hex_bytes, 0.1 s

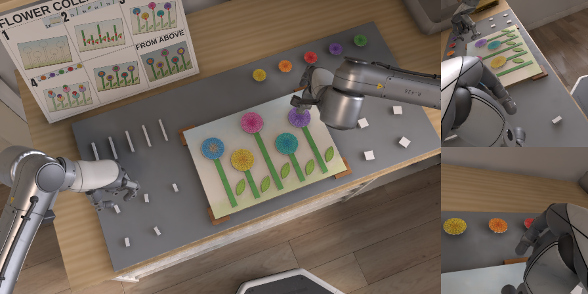R 200 1029 481, -27 96 6, 23 0 97, 26, tips 15 21 123, 17 80 124, 7 47 80, -11 44 71. L -220 940 187, 12 96 -26, -91 0 -41, 9, tips 17 -33 122, 18 -69 124, 7 -47 80, -11 -43 71. Base. Camera 1089, 0 95 31, 100 0 0

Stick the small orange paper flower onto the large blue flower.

8648A47F780B7FC7E5BDB8007F77ED8027E27E6800800800800800800800800800800800800E97800800800800800800800800800800800800800800800
